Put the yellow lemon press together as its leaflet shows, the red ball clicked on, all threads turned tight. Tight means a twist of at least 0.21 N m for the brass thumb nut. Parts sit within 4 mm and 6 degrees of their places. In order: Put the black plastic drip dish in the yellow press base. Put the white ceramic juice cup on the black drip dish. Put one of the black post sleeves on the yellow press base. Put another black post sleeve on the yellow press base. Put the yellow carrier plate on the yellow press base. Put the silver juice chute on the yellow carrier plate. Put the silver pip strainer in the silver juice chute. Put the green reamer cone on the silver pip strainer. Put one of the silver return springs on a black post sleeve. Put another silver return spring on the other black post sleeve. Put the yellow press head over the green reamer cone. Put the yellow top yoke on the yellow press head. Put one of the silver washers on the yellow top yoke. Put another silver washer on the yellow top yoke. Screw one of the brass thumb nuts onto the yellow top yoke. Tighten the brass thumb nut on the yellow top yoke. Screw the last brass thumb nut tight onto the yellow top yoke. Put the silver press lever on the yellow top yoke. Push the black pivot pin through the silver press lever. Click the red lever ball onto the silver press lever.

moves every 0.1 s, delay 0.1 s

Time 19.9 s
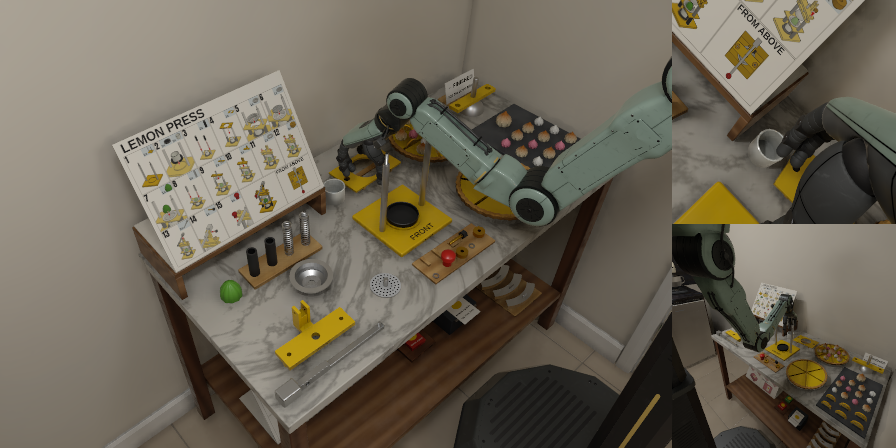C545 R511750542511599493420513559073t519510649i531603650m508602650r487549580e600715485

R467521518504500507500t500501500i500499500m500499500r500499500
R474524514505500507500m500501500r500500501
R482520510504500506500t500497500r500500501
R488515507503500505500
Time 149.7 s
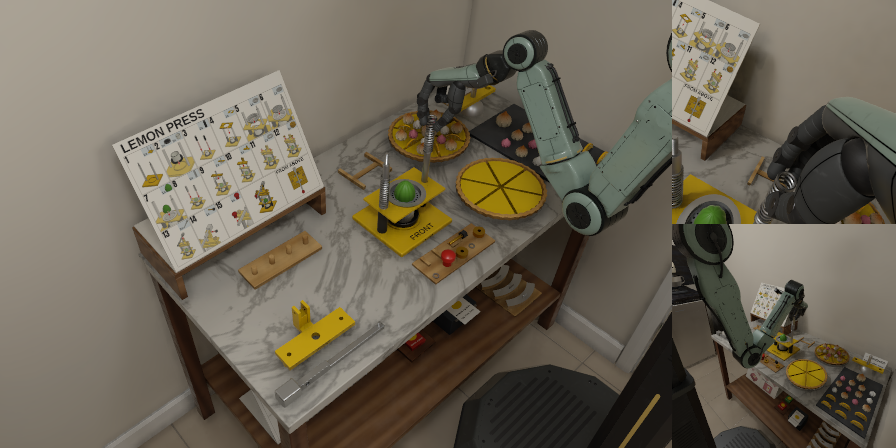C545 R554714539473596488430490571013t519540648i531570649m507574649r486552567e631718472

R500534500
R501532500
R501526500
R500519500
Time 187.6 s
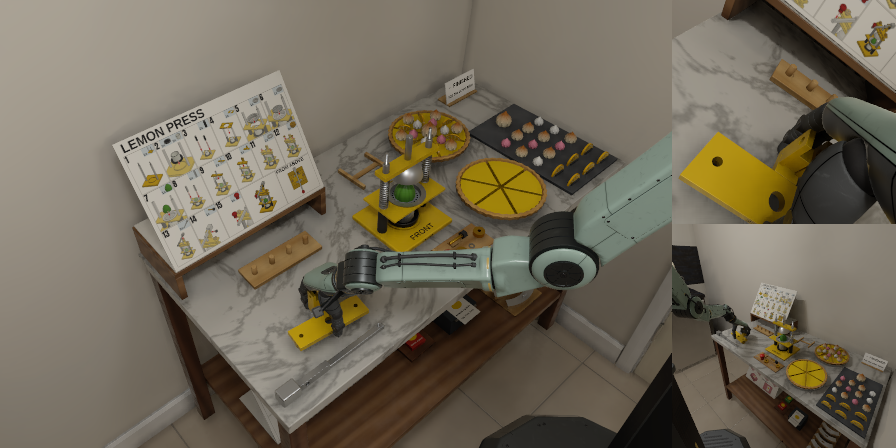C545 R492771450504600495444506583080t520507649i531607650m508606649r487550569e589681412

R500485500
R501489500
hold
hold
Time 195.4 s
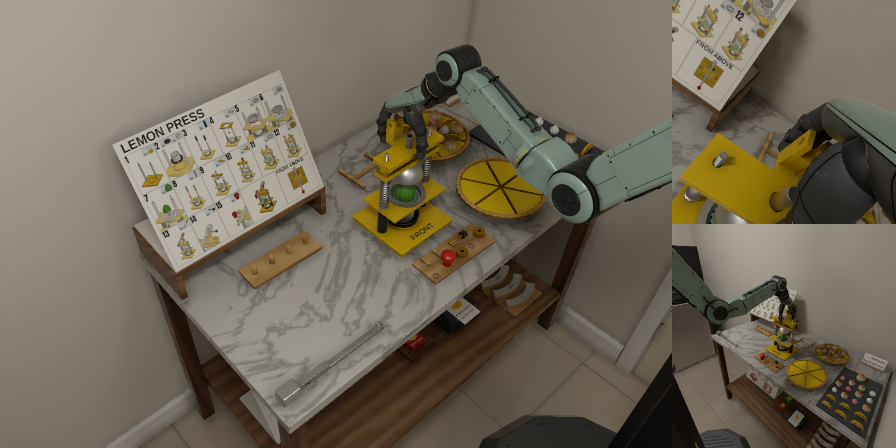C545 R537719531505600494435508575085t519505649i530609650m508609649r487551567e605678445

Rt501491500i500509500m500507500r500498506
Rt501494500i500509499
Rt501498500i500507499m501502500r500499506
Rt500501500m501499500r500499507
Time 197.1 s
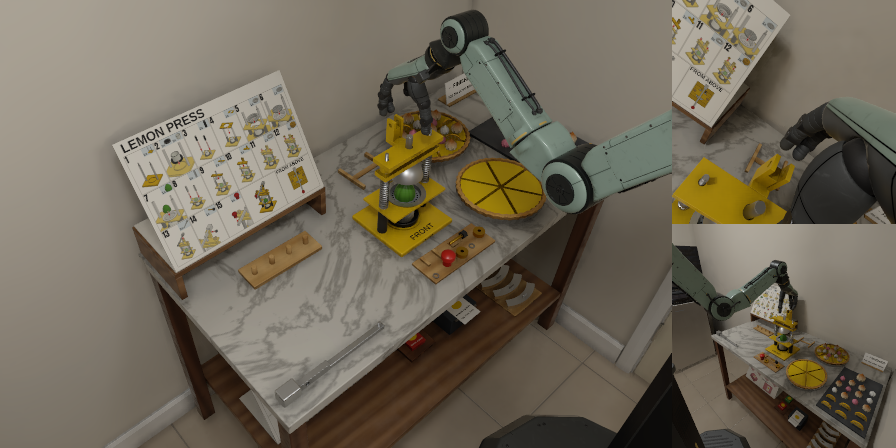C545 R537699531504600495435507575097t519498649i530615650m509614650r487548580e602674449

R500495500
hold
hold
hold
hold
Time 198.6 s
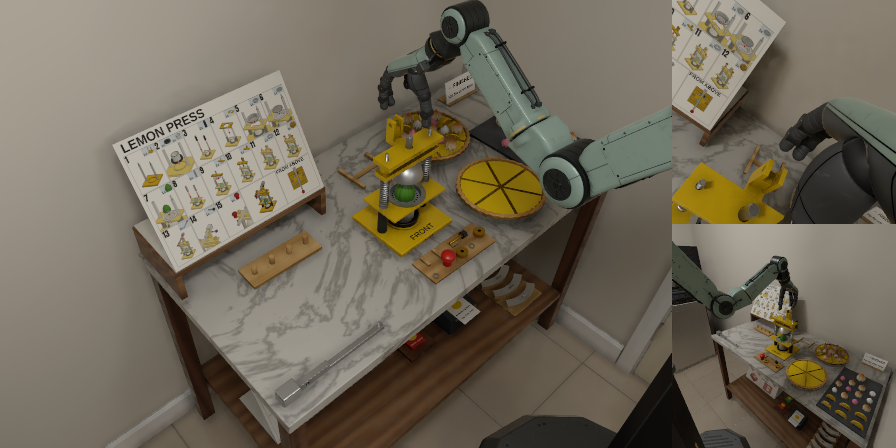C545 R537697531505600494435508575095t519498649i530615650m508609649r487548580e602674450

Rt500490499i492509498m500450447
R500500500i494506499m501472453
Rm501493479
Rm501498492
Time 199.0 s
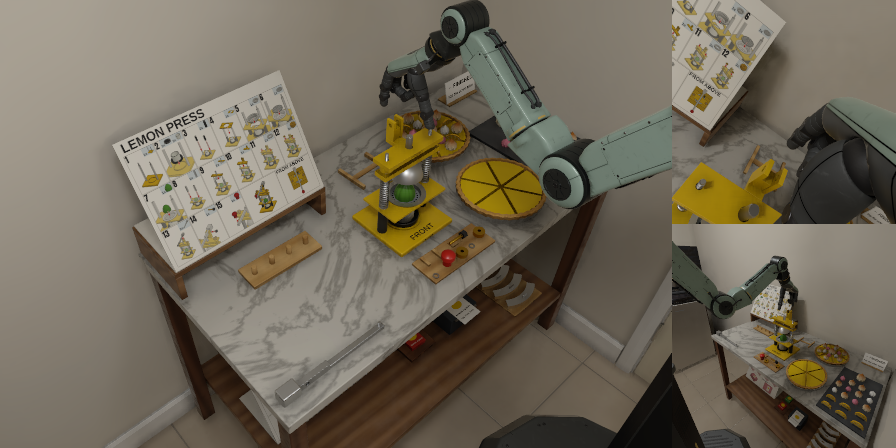C545 R537697531505600494435508575082t519488648i521626648m507553595r487548580e602674450

Rm500500496
R500500499t500501500i499498500
R500503494501498501500t500505501i499495501
R499506488502496503500t501508501i500493501
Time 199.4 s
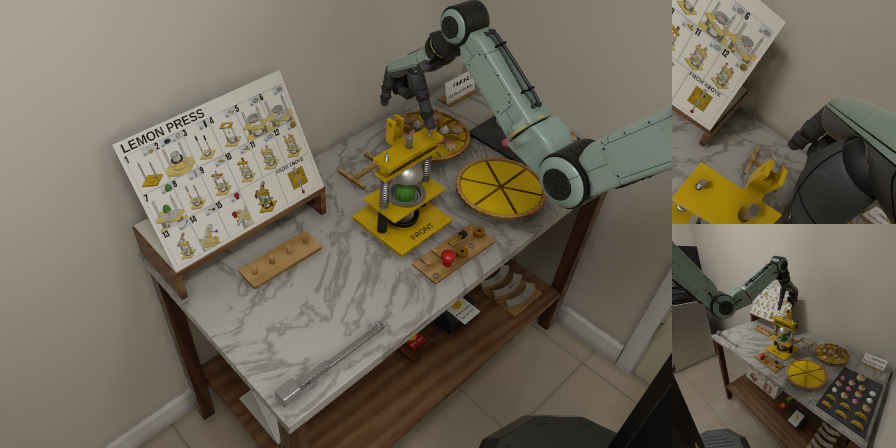C545 R537697530504600494434507575079t519488648i519621650m508553590r487548580e602675449

R498511479503494505500t500510501i500494500
R497516470503491506500t500510500i500495498
R497522462504489507500t500510500i500498498
R498526459504487508500t500511500
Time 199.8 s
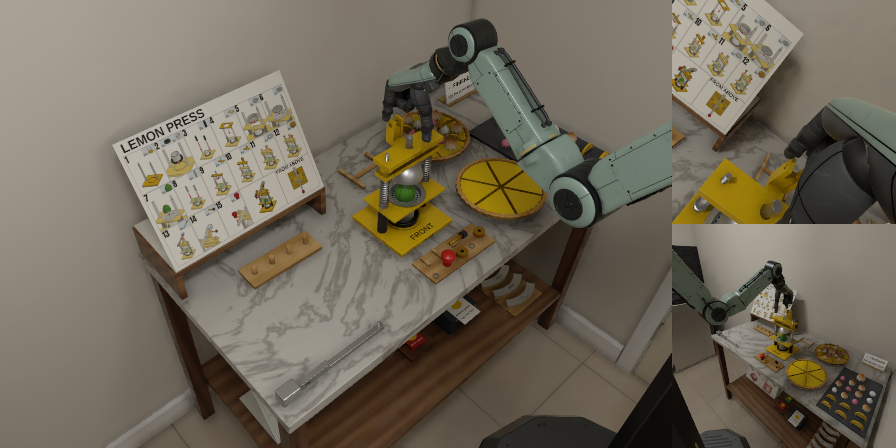C545 R536703520497600499426499567061t519500649i519609652m508553590r487548580e609682437

R500530459504486507500t500510499i500498499
R501532461503486507500t500510493i500494500
R503534464502486506500t501511486i500491496
R507537467502486504500t502510483i500489490
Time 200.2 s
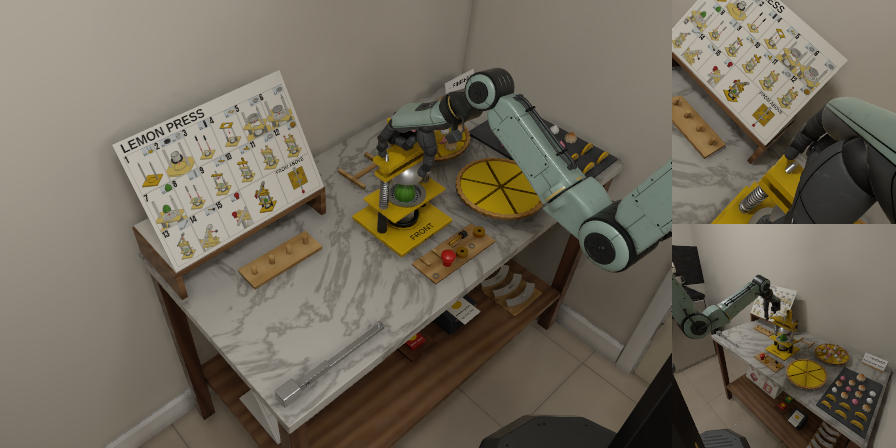C545 R535716503487599503414487550045t520514645i520605650m508553590r487548580e620690421

R509540470501485502500i501490485
R511541474500485501500t501506493i502491485
R513542479500486500500t501507497i503491490
R515544482500487498500t501510498i502491495
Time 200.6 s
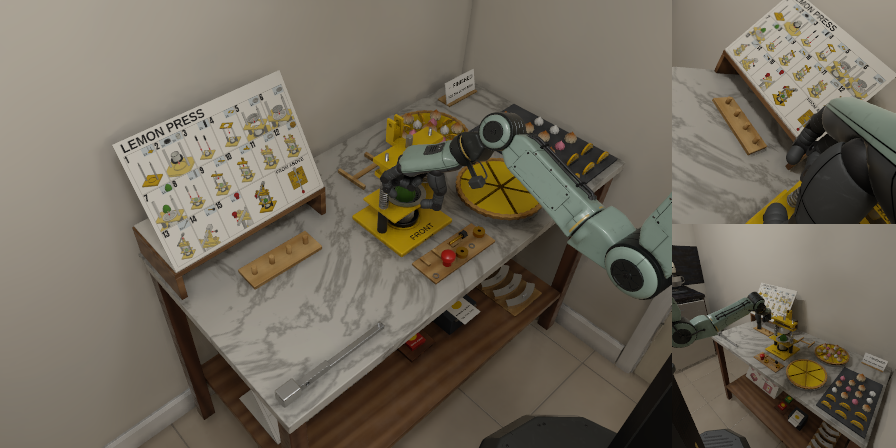C545 R539733490483599502406483529028t522524630i521590633m508553590r487548580e626692413

R518544486499487496500i501490499
R519544489498487495500t500504500i501490500
R520544493498488494500t500503500i501495500
R520543494499489493500t500505500i501495500
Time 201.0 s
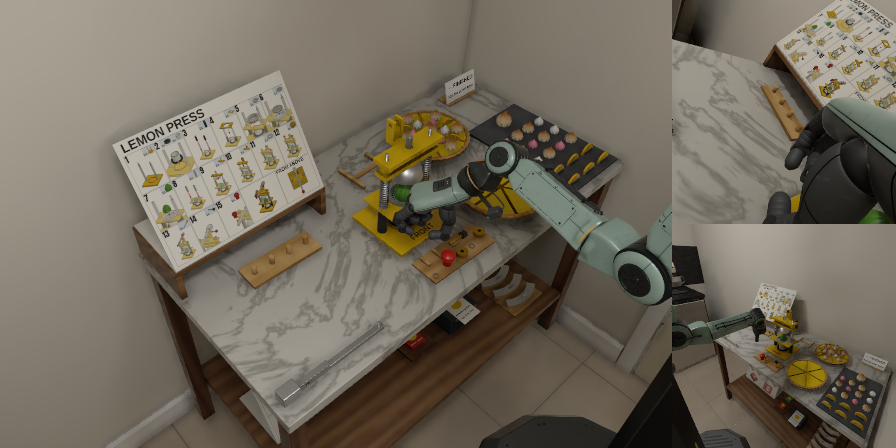C545 R547753484489599498401490510014t523533629i523578631m508553589r487548580e627692414

R518538495499490493500t500499499i500498499
R516533496499491494500t500503498i501492497m500500498r500500498
R511523497499494496500t500499500i500498500m501500500r499500500
R507515498499496497500t500503501m500500501r500500501
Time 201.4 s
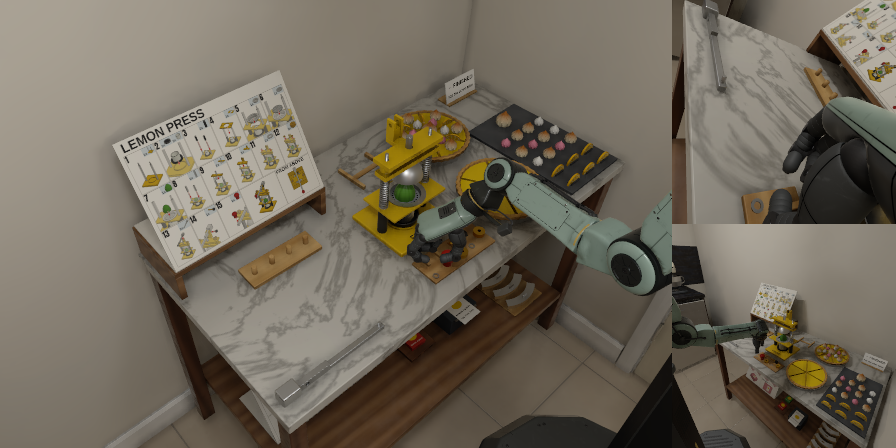C545 R555769482499600495400498496008t522535628i524573629m508553588r487549579e625691418

R504507499t500503501r500500501
Rt500504498i500496498m500500499r500500499
Rt501510495i502489495m500500496r500500496
Rt500501501i500501501m500500501r500500501
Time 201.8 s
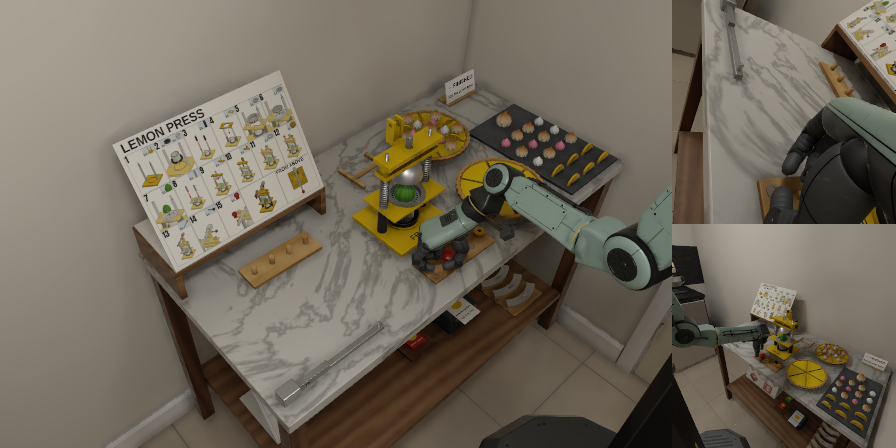C545 R557772481501600495400500493004t523539627i524571629m508552589r486548579e625691419

R500501500m500500502r500500502
R499506501t499496503r500500502
R498511501
R499514500
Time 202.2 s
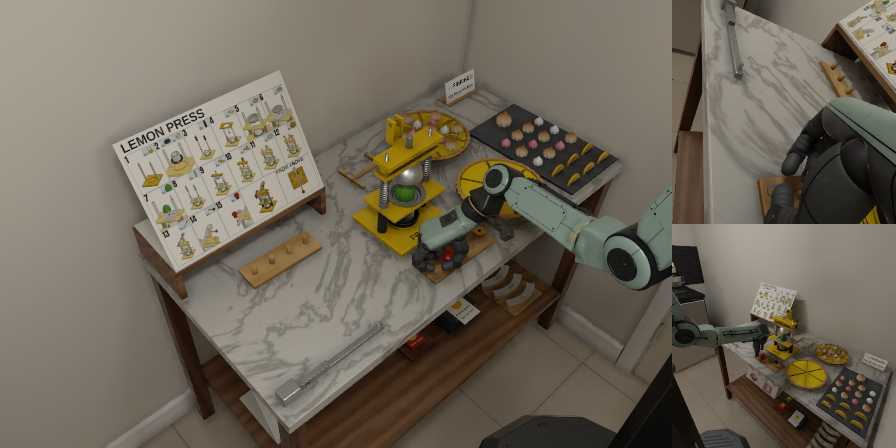C545 R556774482501600495400500493004t522540629i524573631m508552590r486548580e624690420

R499514500501500500500
R500508500
R500502500
hold
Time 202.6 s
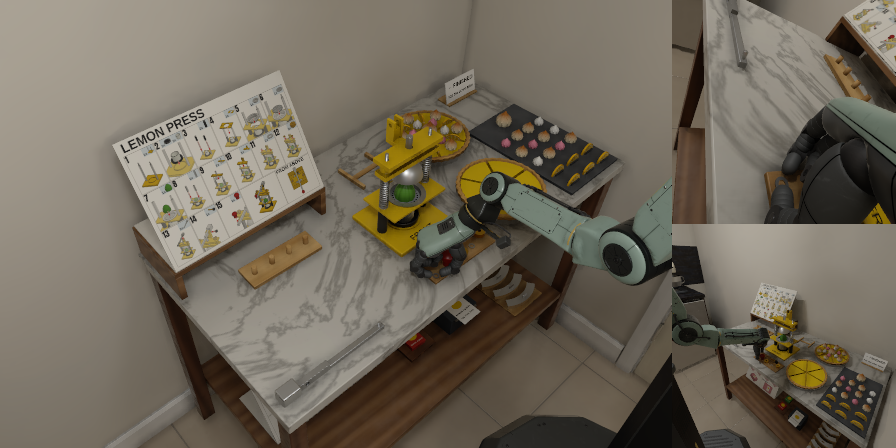C545 R556778482501600495400500493005t522539629i524574631m508552590r486548580e624690421

hold
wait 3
R500501500
Rt500505500i500496500
R500500500t500506500i500495500
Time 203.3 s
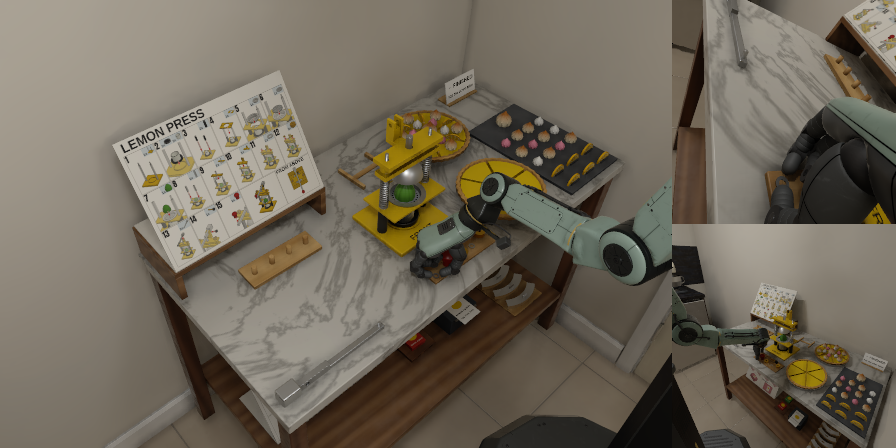C545 R556779482501600495400500493003t522540629i524573631m508552590r486548580e624690421

Ri500495500
Rt500504500i501495500
Rt500501498i500498498m500500499
Rt501503497i501496497m500500497r500500497
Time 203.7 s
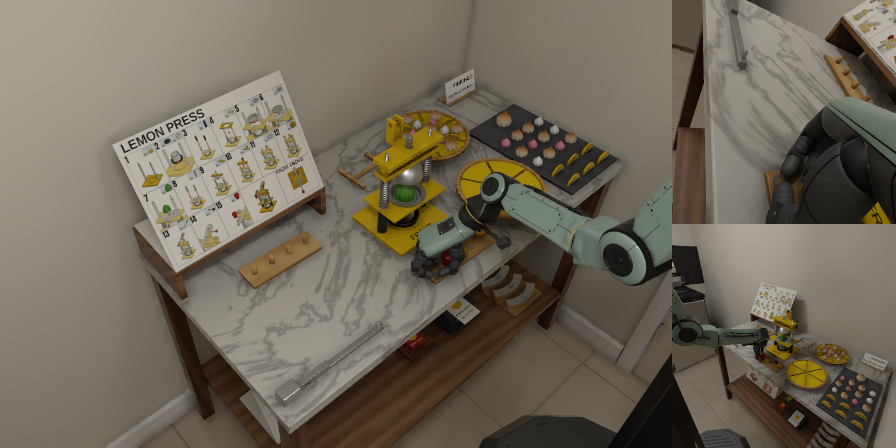C545 R556778482501600495400500493000t522543630i524570632m508552590r486548580e624690421

Rt501504496i501495496m500499496r500500496
Ri501495498m500500496
R500500500t500506497m500500496r500500497
Rm500500496r500500497
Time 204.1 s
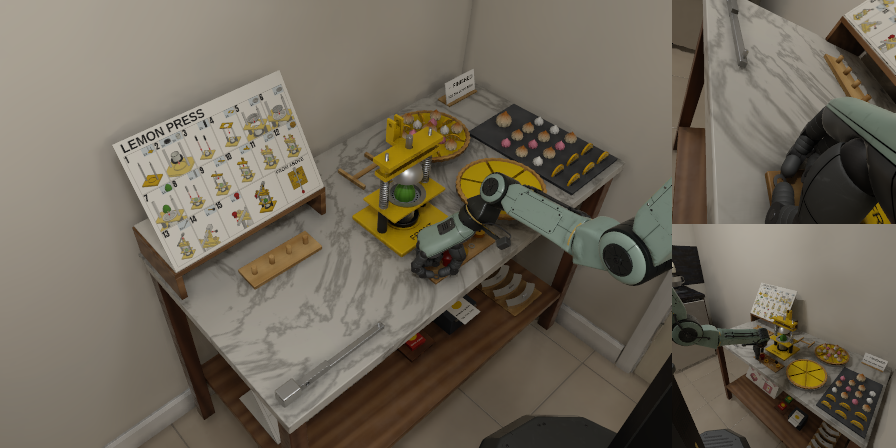C545 R556779482501600495400500493000t522542628i524570631m508552585r486548575e624690421

R500501500m500500496r500500497
Rm500500496r500501497
Rm500500496r500501497
hold
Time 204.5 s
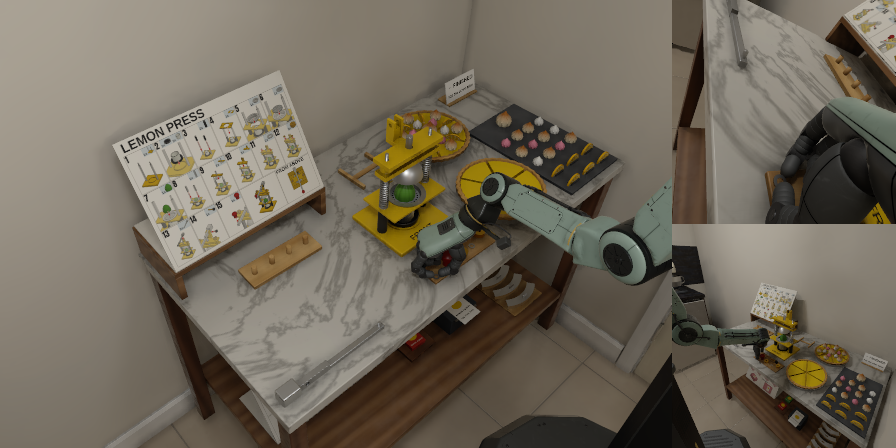C545 R556779482501600495400500493000t522542628i524570631m508552580r486549571e624690421

Rm500501497r500501497
hold
R500500500
Rm500501499r500502498
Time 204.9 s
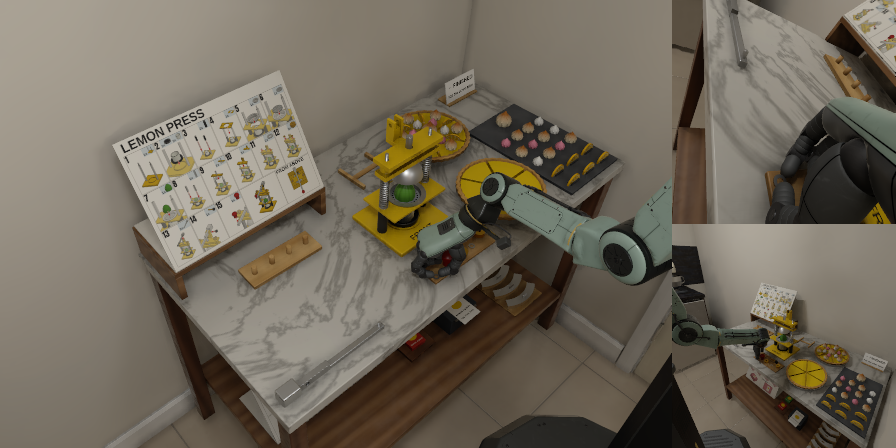C545 R556779482501600495400500493000t522542628i524570631m508553577r486550569e624690421

hold
hold
R500495500
R500488500
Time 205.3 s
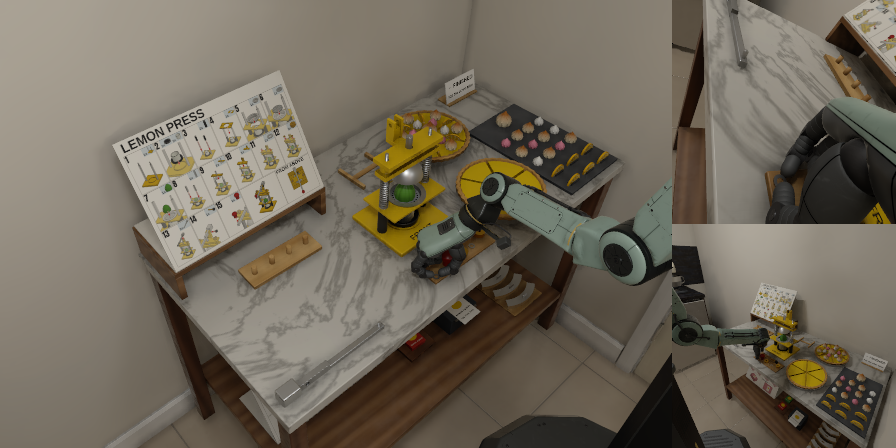C545 R556778482501600495400500493000t522543628i524570631m508554576r486552567e624690421

R500481500500500501500
R499475501
R496466505499500503500
R494458509499500505500
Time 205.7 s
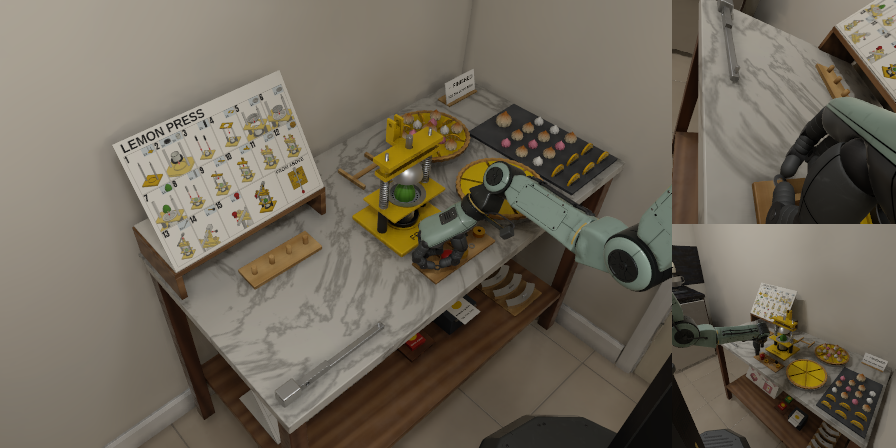C545 R555764483497600495400497494000t522543628i524570631m508554576r486552567e625691418

R493455511499500506500
R492453512499500506500
R489452514499500506500
R487453516499501505500
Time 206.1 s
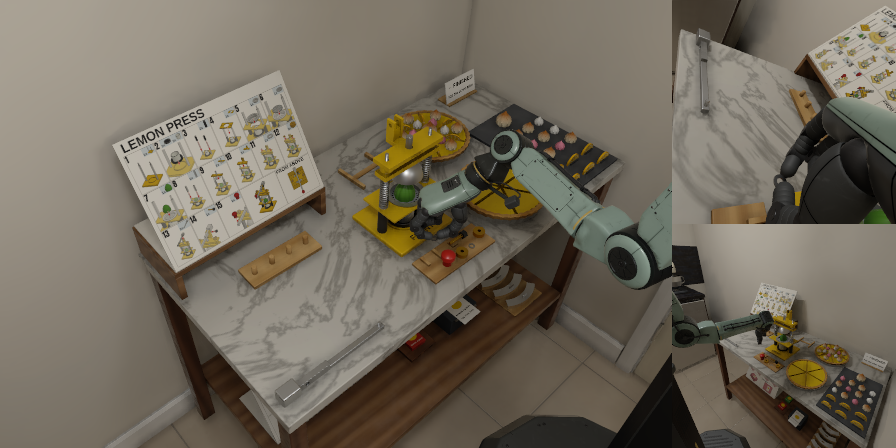C545 R551746488489599495401488494000t522543628i524570631m508554576r486552567e625690421

R484456519t501505498i501494497
R481459522
R478461525500499499500
R475464528500499497500
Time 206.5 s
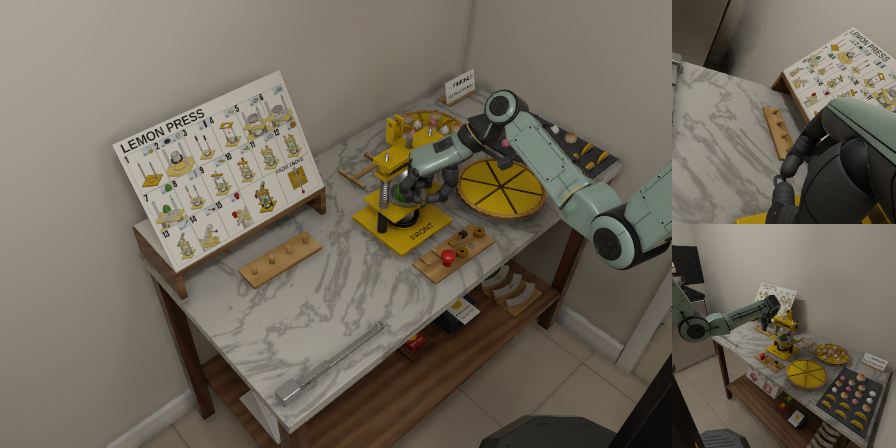C545 R543727497487599495401487494000t522542629i524570631m508554576r486552567e619687432

R472468530500500495500
R472472531500500494500
R473479530501500494500
R476486527501500495500
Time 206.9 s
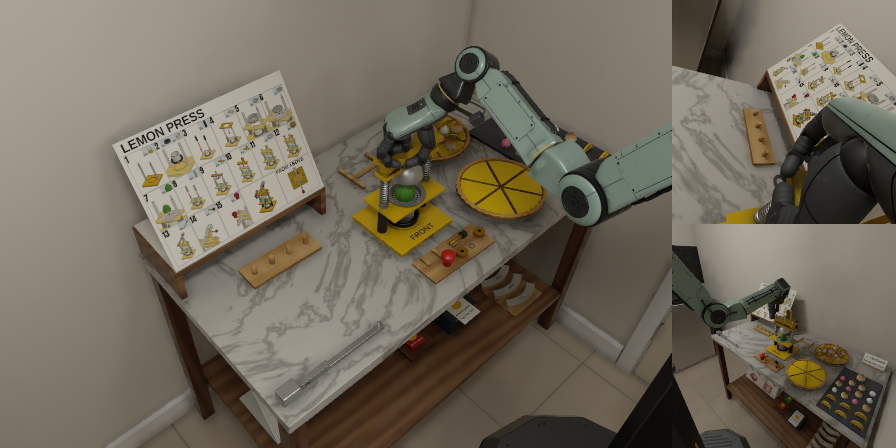C545 R530715512497600495400497494001t522542629i524570631m508554576r486552567e607677448

R483495520501500496500
R489501513501500497500
R495503506
hold
